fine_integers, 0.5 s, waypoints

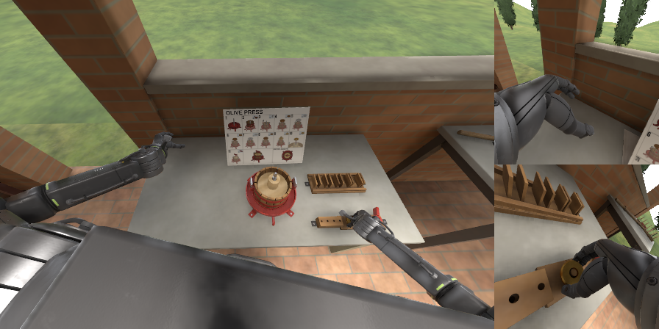R 408 -402 31, 0 0 -100, 77 -64 0, 38, tips 13 9 105, 20 61 105, 5 59 105, -8 34 55, -18 33 49. L 496 380 282, 69 -29 -66, -44 -90 -7, 63, tips 13 -2 104, 20 -76 105, 6 -77 105, -8 -34 56, -18 -33 50. Base. Camera 122 14 774, 54 11 -83, 20 -98 0
40806,-40204,3110,-28433,-13281,-5,3822,1285,926,10456,2011,6092,10518,501,5922,10497,-804,3390,5458,-1777,3297,4933,49600,38049,28183,26715,-6622,12346,6258,1264,-152,10439,2029,-7648,10530,550,-7692,10538,-807,-3391,5562,-1775,-3282,4973,0,0,0

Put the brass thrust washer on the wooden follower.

40913,-40258,3164,-28430,-13280,-11,3757,1243,901,10442,2048,6165,10484,500,5977,10479,-799,3358,5412,-1767,3294,4830,49574,38047,28243,26713,-6620,12344,6238,1273,-67,10445,2031,-7644,10530,547,-7677,10537,-813,-3380,5507,-1757,-3283,4976,1,36,1
